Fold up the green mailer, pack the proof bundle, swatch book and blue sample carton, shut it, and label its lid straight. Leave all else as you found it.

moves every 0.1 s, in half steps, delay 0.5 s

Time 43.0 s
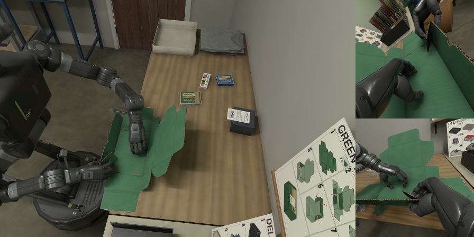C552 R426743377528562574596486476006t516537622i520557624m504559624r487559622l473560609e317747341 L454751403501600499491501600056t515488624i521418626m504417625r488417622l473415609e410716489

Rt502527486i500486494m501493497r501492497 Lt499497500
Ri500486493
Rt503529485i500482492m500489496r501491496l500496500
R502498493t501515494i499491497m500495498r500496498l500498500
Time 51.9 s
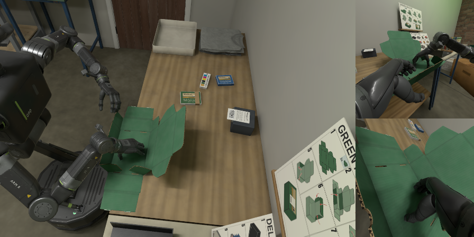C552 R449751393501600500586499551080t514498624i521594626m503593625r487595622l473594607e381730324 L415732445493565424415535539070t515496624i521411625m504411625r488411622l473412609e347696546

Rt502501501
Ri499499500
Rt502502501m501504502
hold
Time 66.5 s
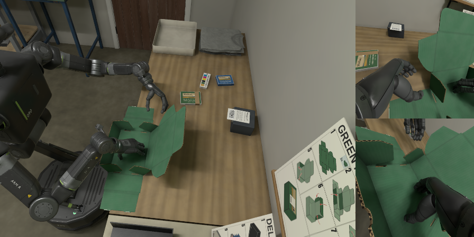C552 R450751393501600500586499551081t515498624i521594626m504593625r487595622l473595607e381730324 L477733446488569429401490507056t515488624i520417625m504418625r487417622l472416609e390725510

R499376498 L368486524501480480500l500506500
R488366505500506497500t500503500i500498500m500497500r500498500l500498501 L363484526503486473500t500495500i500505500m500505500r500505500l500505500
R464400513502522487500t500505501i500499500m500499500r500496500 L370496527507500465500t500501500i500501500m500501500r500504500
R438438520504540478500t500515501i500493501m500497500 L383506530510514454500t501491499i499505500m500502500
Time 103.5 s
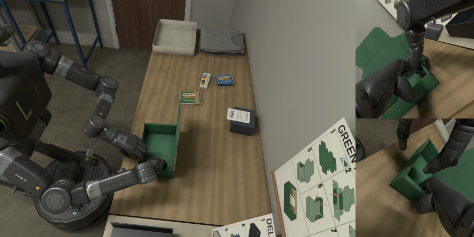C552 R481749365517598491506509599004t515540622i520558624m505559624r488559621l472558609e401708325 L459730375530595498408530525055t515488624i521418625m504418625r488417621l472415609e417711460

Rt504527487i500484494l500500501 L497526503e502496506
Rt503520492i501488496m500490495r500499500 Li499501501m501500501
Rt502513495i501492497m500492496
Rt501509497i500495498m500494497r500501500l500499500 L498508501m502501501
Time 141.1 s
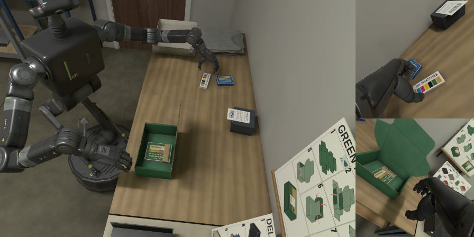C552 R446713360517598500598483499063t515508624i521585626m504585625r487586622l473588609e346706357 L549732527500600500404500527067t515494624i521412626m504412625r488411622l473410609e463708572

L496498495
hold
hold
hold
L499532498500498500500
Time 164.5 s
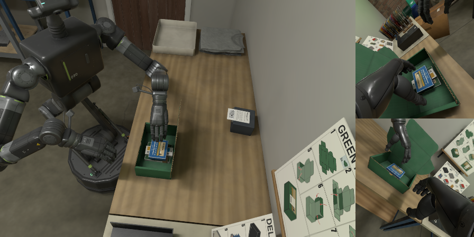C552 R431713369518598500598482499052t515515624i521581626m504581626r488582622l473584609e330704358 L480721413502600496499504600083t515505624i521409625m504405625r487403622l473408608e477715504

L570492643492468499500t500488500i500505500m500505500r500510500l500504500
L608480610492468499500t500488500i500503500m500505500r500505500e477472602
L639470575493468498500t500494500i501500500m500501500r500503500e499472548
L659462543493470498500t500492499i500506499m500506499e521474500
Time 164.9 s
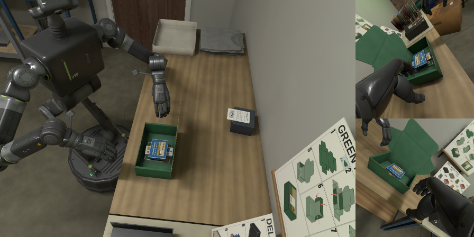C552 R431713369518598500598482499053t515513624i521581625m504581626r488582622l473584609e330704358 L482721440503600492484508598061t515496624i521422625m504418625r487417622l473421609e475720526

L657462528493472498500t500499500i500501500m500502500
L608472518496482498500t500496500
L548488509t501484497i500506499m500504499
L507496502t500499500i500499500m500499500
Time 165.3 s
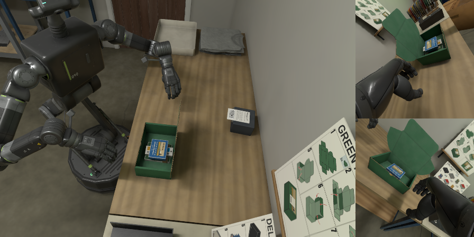C552 R431713370518598500598482499054t515513624i521581625m504581626r488582622l473584609e330704358 L497718464506599487465514593039t515482624i521429625m504427625r487428622l473426609e469718554

Lm500499500
Li500496501
hold
hold
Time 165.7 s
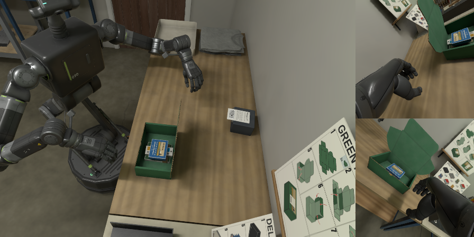C552 R432713369517598500598483499054t515513624i521581625m504581626r488582622l473584609e330704358 L521713468508598485452517586032t515477624i521430625m504430625r487429622l473427609e474713552

R499498498 L499500498
hold
hold
R499500498 L499498498
hold
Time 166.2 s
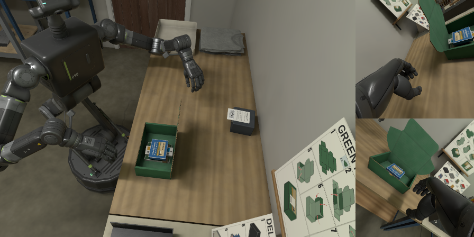C552 R432713369517598500598483499054t515513624i521581625m504581626r487582622l473584609e330704358 L522713469509598485452517586032t515477624i521430625m504430625r487429622l473427609e474713552

hold
B501497503
B502490511
B505478522
B507466534
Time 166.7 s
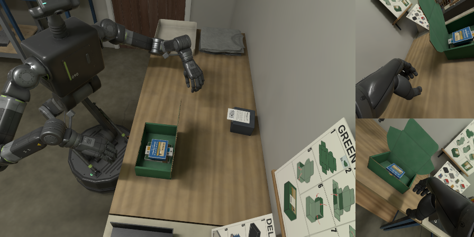C552 R431713369517598500598483499054t515513624i521581625m504581626r487582622l473584609e330704358 L521713468509598485452518586032t515477624i521430625m504430625r487429622l473427609e474713552

B510455545
B513447555
B516440562
B517436566
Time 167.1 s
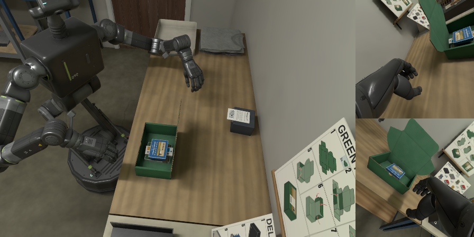C552 R433713368517598500598483501054t515513624i521581625m504581626r488582622l473584609e331704356 L521713469509598485450518585032t515477624i521430625m504430625r487429622l473427609e473713552

B517435568
L501500502500498500500 B517434569
B516437566
B515442561
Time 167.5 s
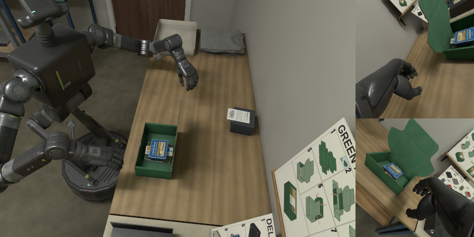C552 R441713357517598503597482517054t515513624i521581625m504581626r488582622l473584609e343704329 L512712471512598487438518576032t515477624i521430625m504430625r487429622l473427609e452713545

B513449553
B510458544
B507468533
B505479522
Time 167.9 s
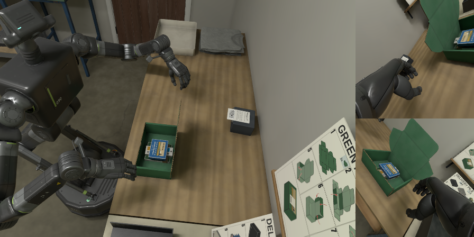C552 R455713346516598506592482535054t515513624i521581625m504581626r487582622l473584609e364704300 L503713472514598489424518562032t515477624i521430625m504430625r487429622l473427609e428713533

hold
hold
hold
hold
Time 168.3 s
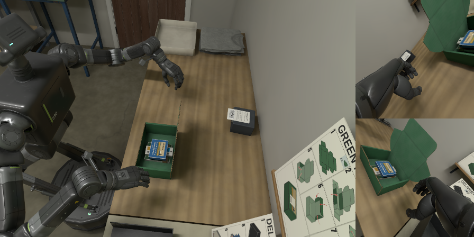C552 R465713341515598509587483546054t515513624i521581625m504581626r487582622l473584609e379704286 L497713471515598491417517553032t515477624i521430625m504430625r487429622l473427609e417713524

hold
hold
hold
hold
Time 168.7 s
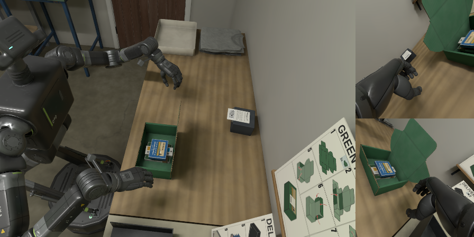C552 R467713341515598509586483548054t515513624i521581625m504581626r487582622l473584609e384704281 L496713471515598491415518550032t515477624i521430625m504430625r487429622l473427609e413713521

hold
R526500493525514510500 L475502453500504506500
R552502484551530519500 L450506406499508511500
R571506475569540528500 L433510368499512514500
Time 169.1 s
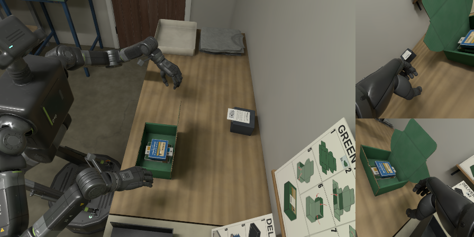C552 R467713340515598509586483548054t515513624i521581625m504581626r487582622l473584609e384704281 L496713471515598491415518550032t515477624i521430625m504430625r487429622l473427609e413713521

R573508474572540528500 L433508368499512514500
R573508477572540528500 L432510366499514514500
R576510481569540528500 L433508370499514514500
R587514488562536526500 L433510370499514514500
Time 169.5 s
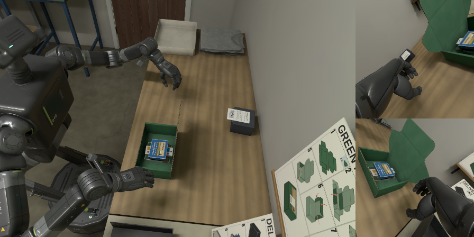C552 R469713340512598516589482542054t515513624i521581625m504581626r487582622l473584609e384704281 L493713467513599491416516551032t515477624i521430625m504430625r487429622l473427609e414713520

R603518493554532522500 L436510371499512514500
R619522506535522512500 L450520372500510513500
R622524524515512505500 L472530376504510507500
R588518559503504500500 L509544391507506502500
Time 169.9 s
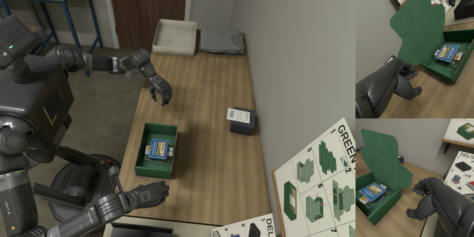C552 R483714337505582557599487510054t515513624i521581625m504581626r487582622l473584609e388711286 L481715442503599490419509558032t515477624i521430625m504430625r487429622l473427609e420717512

R547512581 L539554408510502494500
R512506569 L558560421512500490500
R502498536 L559558431511500488500
L542538453508500491500
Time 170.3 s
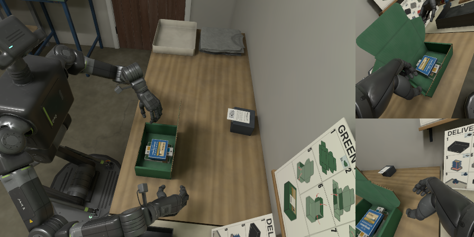C552 R506718338508561579600500490054t515513624i521581625m504581626r487582622l473584609e404716299 L469720415494599491424501565032t515477624i521430625m504430625r487429622l473427609e431721492

L522518476
L507504496
hold
hold
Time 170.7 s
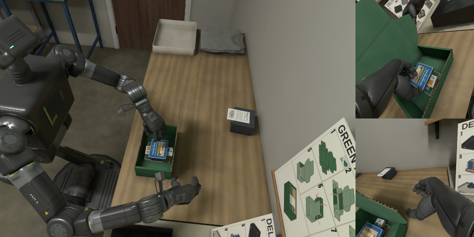C552 R512720349508561579599501490054t515513624i521581625m504581626r487582622l473584609e410717305 L477729401497600498424499566032t515477624i521430625m504430625r487429622l473427609e435721481

hold
hold
hold
hold
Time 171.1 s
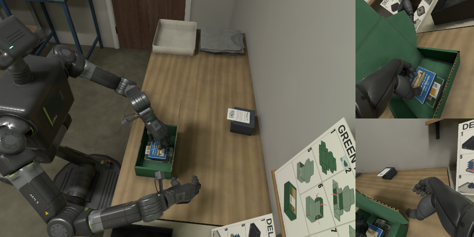C552 R512720349508561578599500489054t515513624i521581625m504581626r487582622l473584609e410717305 L481733396500600500424500566032t515477624i521430625m504430625r487429622l473427609e436721475

L497496505
R497496503
hold
R497498503
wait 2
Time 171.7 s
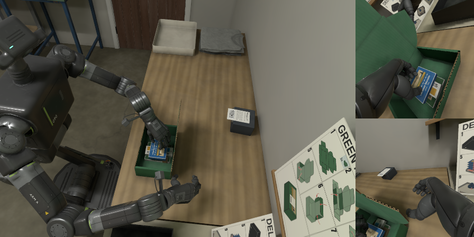C552 R512720349508561578599500489054t515513624i521581625m504581626r487582622l473584609e410717305 L481733396500600500424500565032t515477624i521430625m504430625r487429622l473427609e436721476

L497520500
R493496504 L494540500
R471496506 L494548500
R445496510 L497536503
R429498519 L498520501
R428498530 Lt500499500
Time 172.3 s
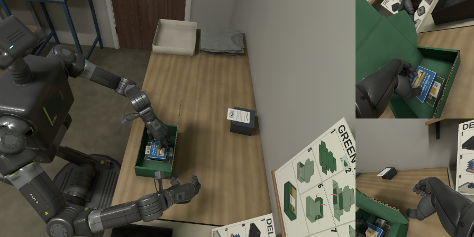C552 R512720349508561578599500489054t515513624i521581625m504581626r487582622l473584609e410717305 L481733396500600500424500565032t515477624i521430625m504430625r487429622l473427609e436721476

R441498545500498500500 Li500499500
R455496558t501501500i500497500m500497500r500497500l500498500 Lt500499501
R471496565t502504500i500495500m500495500r500495500l500496500
R488496566i500495500m500495500r500495500l500496500 Lt500498500i500501500
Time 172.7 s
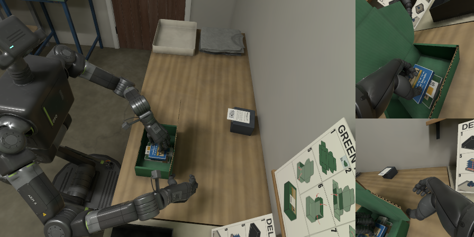C552 R506720350509562578599500489053t515513624i521581625m504581626r487582622l473584609e403720302 L481739396501600500424501565032t515477624i521430625m504430625r487429622l473427609e433724477

R502498564t502503501i500495500m500495500r500495500l500496500 Lt501493499i500503500m500502500
R513498558t502502501i500495500m500495500r500495500l500496500 Lt501491498i500505499m500503499
R516498547t502502501i500495500m500495500r500495500l500496500 Lt501492499
R519498537t502504500i500495500m500495500r500495500l500496500 Lt501493499i500503500m500501500
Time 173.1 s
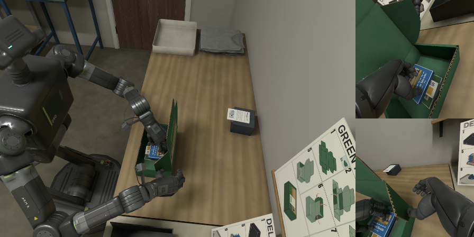C552 R496720356508562578599500490049t513517624i521580625m504581626r487582622l473583609e398722301 L481739396500600500424500565032t515477624i521430625m504430625r487429622l473427609e433724477

R520498533t502499500i500495500m500495500r500495500l500496500 Lt501497500m500499501
R519500528i500495500m500495500r500495500l500496500 L500516503i500498500
R514500519i500495500m500495500r500495500l500496500 Lt500499500
Ri500495500m500495500r500495500l500496500 Lt500500501i500497500m500498500
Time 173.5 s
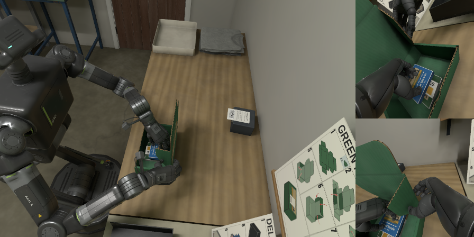C552 R495719368508562578600500490036t513522625i521573625m504573626r488574622l473577609e402724306 L481739396500600500424500565029t515476624i521431625m504432625r487429622l473427609e433724477

Ri500495500m500494500r500495500l500495500 Lt500501501i500498501
Ri500494500m500494500r500495500l500495500 Li500498501
Ri500494500m500494500r500495500l500495500
R503498503i500498500m500494500r500495500l500495500 Lt500502500
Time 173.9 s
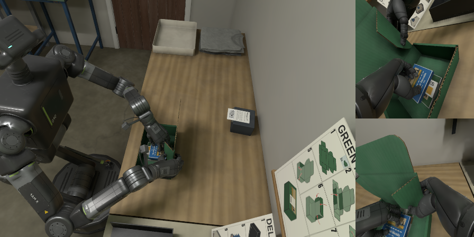C552 R498719374508562578600500490031t513521625i521567625m504567626r488568622l473572609e406724310 L481739396500600500424500565026t515474623i521434624m504432625r487429622l473427609e433724477

Rt502512498i500496498m500498498r500494500l500491500
Rt504528492i499489495m500496496r500495500
Rt506541484i499482492m500492495r501494498
Rt504535484i499480491m500490495r501492496 Lt500500501
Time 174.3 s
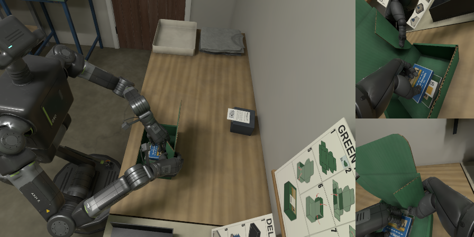C552 R499719374508562578600500490026t513520625i521561626m504561626r488562622l473567609e406724310 L481739396500600500424500565027t515474624i521432625m504430625r487429622l473427609e433724477

Rt502523490m500490496r501492496l500498500 Lt500498500i500499500
Rt502523490i499480492m501489496l500497500
Rt503525488i500480491
Rt503529486i499478490m501488495l500496500 Lt500499500
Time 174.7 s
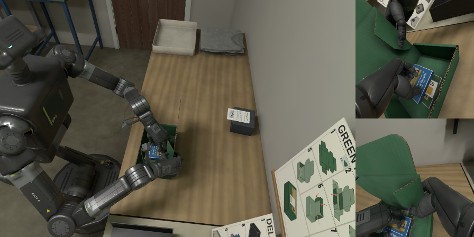C552 R499719374508562578600500490015t515528623i521558625m504558624r487557622l473559610e406724310 L481739396500600500424500565028t515474623i521433625m504430625r487429622l473427609e433724477

Rt503530486i497478490m500487495r501493497l500495500
Rl500497499 Lt500498500m500501500
Rt503531485i499478489r501493497l501496499 Lt500497500
R498500501
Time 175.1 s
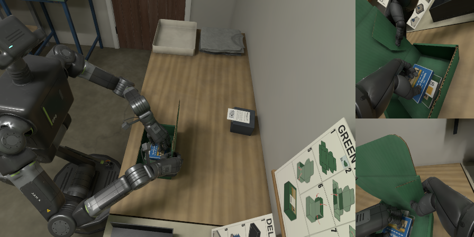C552 R499719374508562578600500490003t515537621i521554624m504555623r488555621l473556610e406724310 L481739396500600500424500565028t515474623i521432625m504430625r487429622l473427609e433724477

hold
hold
Rt501517494i499489495m502494497r500497499l501498499 Lt500499500
Rt500501500i501500500m500499500r500501500l500501500
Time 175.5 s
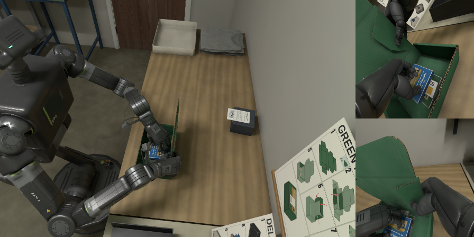C552 R499719374508561578600499490003t515535622i521552625m502553625r488553621l472552610e406724310 L481739396500600500424500565028t515474623i521433624m504430625r487429622l473427609e433724477

Rt500499500i500501500m500501500 Lm500499501
Rt500499500i500502500m499502500r500502500l500502500
Rt500499499i500502499m500502499r500502500l500502500
Rt500498500i500502500m500503500r500503500l500503500
Rt500497500i500503500m499504500r500503500l500504500
Ri500503500m499503500
Li500499501
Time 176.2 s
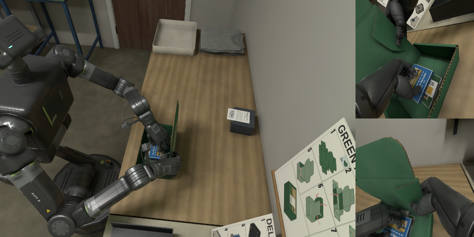C552 R499719374508561579600500490006t515533623i521554625m502554625r488554621l472553610e406724310 L481739396500600500424500565027t515474623i521432624m504431625r487429622l473427609e433724477

Rt501500499m500500499 Lt500500501
R500500497t501493500i500508500m500509500r500508500l501507499
R496500493t501486501i500514501m501513501r500514500l500516499
R494500487t501482502i500516501m501513501l500518500 Lt500501500i500498500
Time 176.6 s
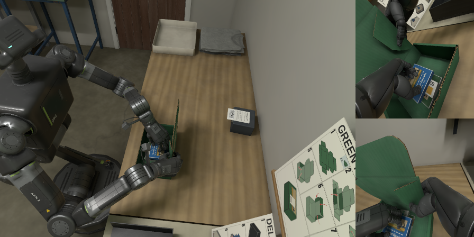C552 R499719374508562578600500490012t514530623i521557625m502557625r488557621l472556610e406724310 L481739396500600500424500565027t515474623i521432624m504431625r487429622l473427609e433724477

R493500485t501484501m500511500l500514500
R494498481t501492501i500503500m502505500r500505500l500505500
R493496477t501492499i500506499m502508500r500509500l500507500
R494496471i500505500l500505500 Lt500501501
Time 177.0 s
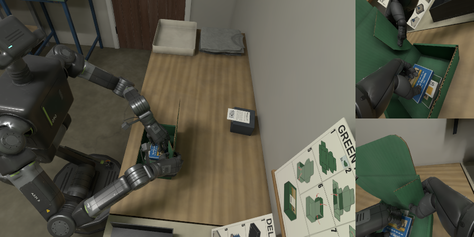C552 R499719374508562578600500490019t514527623i521560625m501560624r487560621l472559610e406724310 L481739396501600500424501565027t515474624i521433625m504431625r487429622l473427609e433724477

R493496464
R489494454t500504500
R482490436t499507501
R465484422497496500500t499507501i500495500m500494500r500495500l500496500 L500490503
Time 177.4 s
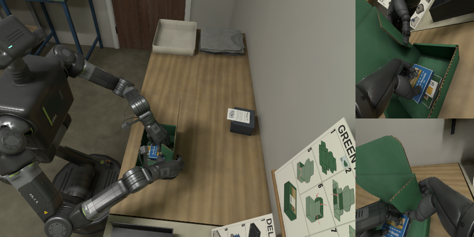C552 R498719371508562578599500490053t515508624i521575626m502575625r488573621l473578609e404724308 L481739396500600500424501565027t515474623i521433625m504431625r487429622l473427609e433724477

R441476413490488498500t500510501m500490500l500490500 L500444503
R410472432479474491500t500513500i500495500m500495500 L494402518494502500500t500503500i500498500m500498500r500499500l499499500
R378468468467458486500t500512500i500494500m500495500r500495500l500497500 L481382545486504502500t500506500i500494501m500494500r500495500l499495500
R363476516453446482500t500503500m500498500r500495500l500499500 L465404588477508507500t500511500i500490500m500490500r500491500l500493500
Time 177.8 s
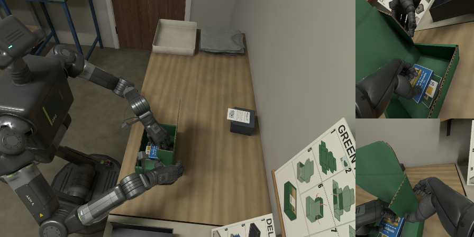C552 R496719364508562578599500490062t516503623i521580626m504580625r487580621l473583610e401723304 L481739396500600500424500565027t515474623i521432625m504431625r487429622l473427609e433724477

R367482557443442483500t501514497i500488498m500493499 L453432626467510510500t500511500i500490500m500490500r500491500l501493500
R402498595437448486500t500503500i500498500m500499500 L455458650458510515500l500495500e416528629
R447510631436460487500t501511498i500495499m500497499 L466470662452504518500l500496500e393530630
R490524651441470487500t499496501i500504500m500502500 L503478651449488523500
